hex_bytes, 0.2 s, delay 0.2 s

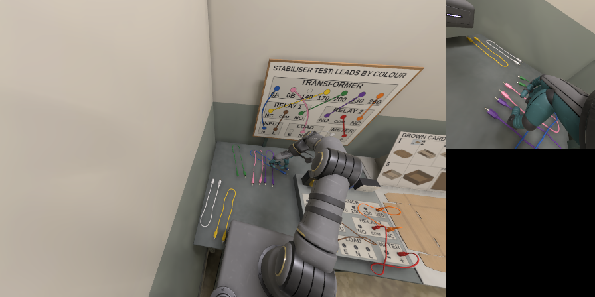R 281 661 415, -5 96 -27, -98 0 19, 13, tips 14 21 90, 14 58 92, 5 36 62. Base. Camera 765, 0 77 64, 100 0 0

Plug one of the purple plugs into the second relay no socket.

7AB86389680080A7E8D55800800800800800800800800800800800800
